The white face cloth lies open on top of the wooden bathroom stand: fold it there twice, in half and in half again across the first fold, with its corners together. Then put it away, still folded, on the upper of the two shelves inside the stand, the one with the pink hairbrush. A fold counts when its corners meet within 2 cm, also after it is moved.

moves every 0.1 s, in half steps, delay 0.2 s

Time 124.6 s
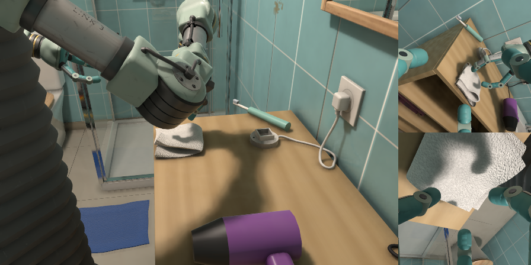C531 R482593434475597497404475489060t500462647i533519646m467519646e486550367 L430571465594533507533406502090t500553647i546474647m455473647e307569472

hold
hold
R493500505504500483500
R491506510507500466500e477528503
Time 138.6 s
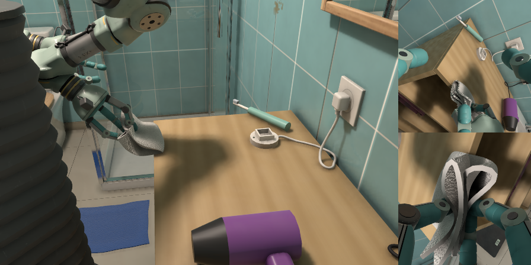C531 R450603425571570489431572510008t500483647i508507646m498508645e469528428 L429571465594533507533405502090t500553647i546474647m455473647e307570472

hold
R498500496
hold
hold
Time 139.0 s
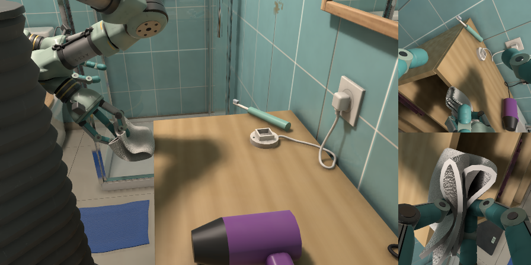C531 R447605424568572488429570513008t500483647i508507647m498508645e468530427 L429570465594533507533405502090t500553647i546474647m455473647e307570472

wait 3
R499504498e503508497 L499504498e502510495
R499516498e503520497 L499516498e502522495
R499532498e501536497 L501532497e500538496
R499548498e503552497 L501548497e502548499
R499562498e501566493 L501564497e499556498
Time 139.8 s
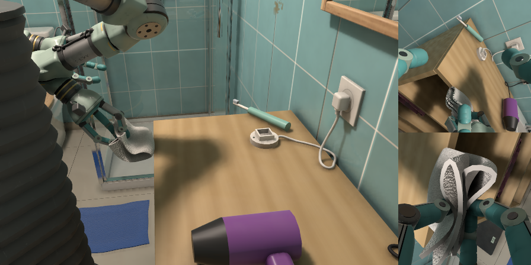C531 R447607424568572488429569513008t500483647i508507647m498508645e468532427 L429572465594533507533405502090t500553647i546474647m455473647e307572471

R499564498e502566495 L499564498e498558501
R501564497e502566495 L499564498e498558501
R501556497e502558499 L498556496e502558504
R499558498e503560497 L498558496e501558502
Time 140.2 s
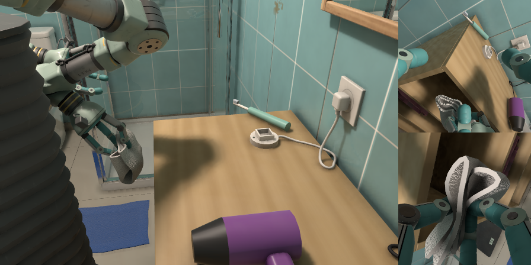C531 R447616424568572487429569513008t500483647i508507646m498508644e468542426 L430582465594533507533405502090t500553647i546474647m455473647e307581470

R499554498e502558499 L498554496e502558504
R499554498e502558499 L499554498e502558504
R499554498e502560499 L499556498e502558504
R499554498e502558499 L501554497e503558503
